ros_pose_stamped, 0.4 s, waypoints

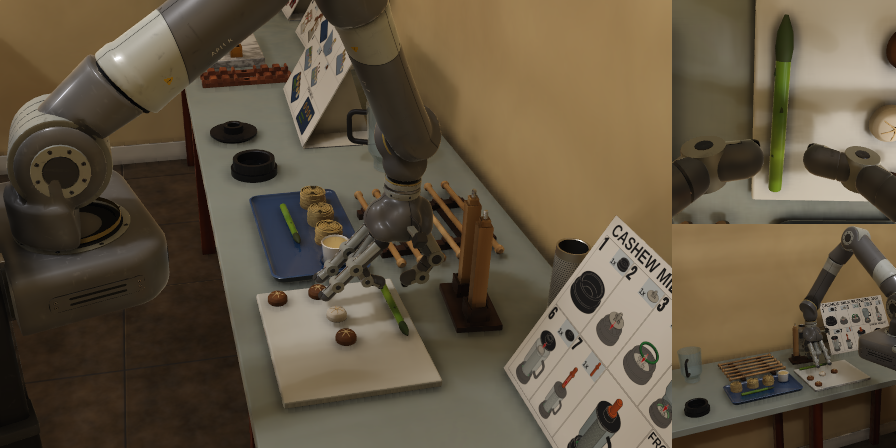R 573 26 864, -5 1 -100, -97 25 5, 26, tips 0 -26 157, 30 125 157, 0 23 160, -30 120 161. Base. Camera -104 -1016 1672, 42 77 -49, 88 -48 0
pose: {position: {x: 0.5732, y: 0.0258, z: 0.8638}, orientation: {x: 0.612, y: -0.790, z: -0.021, w: 0.017}}
gripper: {position: 0.0257}
thumb: {thumb_x: 0.0000, thumb_y: -0.0257, thumb_z: 0.1574}
index: {index_x: 0.0303, index_y: 0.1247, index_z: 0.1570}
middle: {middle_x: 0.0000, middle_y: 0.0232, middle_z: 0.1600}
ring: {ring_x: -0.0303, ring_y: 0.1203, ring_z: 0.1609}
base: {forward: 0.0000, left: 0.0000, turn_left: 0.000}

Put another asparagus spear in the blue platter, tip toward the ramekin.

pose: {position: {x: 0.5744, y: 0.0270, z: 0.8564}, orientation: {x: 0.609, y: -0.793, z: -0.021, w: 0.017}}
gripper: {position: 0.0260}
thumb: {thumb_x: 0.0000, thumb_y: -0.0261, thumb_z: 0.1575}
index: {index_x: 0.0303, index_y: 0.1248, index_z: 0.1574}
middle: {middle_x: 0.0000, middle_y: 0.0230, middle_z: 0.1599}
ring: {ring_x: -0.0303, ring_y: 0.1247, ring_z: 0.1567}
base: {forward: 0.0001, left: 0.0000, turn_left: 0.000}
